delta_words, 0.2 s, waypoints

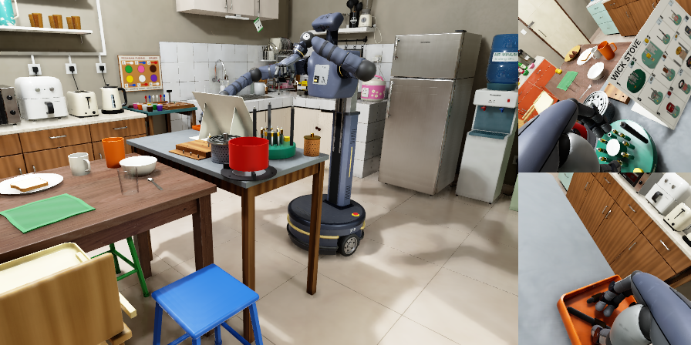R -339 423 2192, -5 100 -6, -99 -4 16, 18, tips 15 30 124, 23 63 125, 7 63 125, -10 40 63, -22 40 58. L 125 114 1722, 0 100 0, 96 0 29, 40, tips 14 -20 124, 24 -74 125, 6 -74 125, -10 -40 66, -22 -39 59. Base. Camera 1248, 0 32 95, 100 0 0

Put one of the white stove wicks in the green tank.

R up 2 close 1t500500500i500499500m500500500r500500502l500500501 L close 1t500500500i500500500m500500500r500500500l500500500 B500500500
